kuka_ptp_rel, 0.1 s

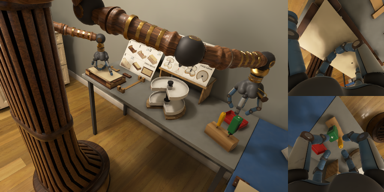R joints 88 81 -94 56 85 -82 -115, 472 -930 285, 0 0 -100, 11 99 0, 62, tips 0 -41 179, 41 0 179, 0 41 179, -41 0 179. L joints 56 57 -110 102 53 -81 -131, 578 207 70, 0 0 -100, 99 -11 0, 5, tips 0 12 163, 133 0 168, 0 -13 163, -132 0 168. Torso joints 544. Base. Camera -483 -883 866, 71 41 -58, 56 -83 9

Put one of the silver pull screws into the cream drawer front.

L: PTP_REL {A1 -0.01, A2 -0.09, A3 -0.09, A4 -0.22, A5 -0.08, A6 0.17, A7 -0.10}
L: GRIP(0.0)
